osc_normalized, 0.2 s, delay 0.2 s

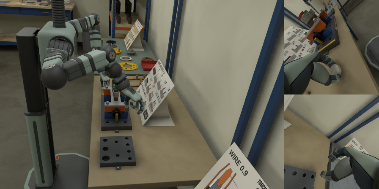R 408 -429 250, 0 0 -100, 90 -43 0, 40, tips 13 13 105, 20 66 106, 6 65 105, -9 34 55. L 291 247 22, 0 0 -100, -49 87 -1, 28, tips 12 -19 104, 20 -60 106, 5 -61 105, -8 -34 53. Base. Camera 259 -1331 808, 17 87 -46, 98 -15 8

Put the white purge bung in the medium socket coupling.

[0.001, 0.002, 0.000, 0.000, 0.000, 0.000, 0.00, 0.000, 0.000, 0.000, 0.000, 0.000, 0.000, 0.000, 0.000, 0.000, 0.000, 0.000, 0.000, 0.029, -0.022, 0.170, 0.000, 0.000, 0.000, 0.68, 0.000, 0.000, 0.000, 0.000, 0.000, 0.000, 0.000, 0.000, 0.000, 0.000, 0.000, -0.006, 0.000, 0.000, 0.000]
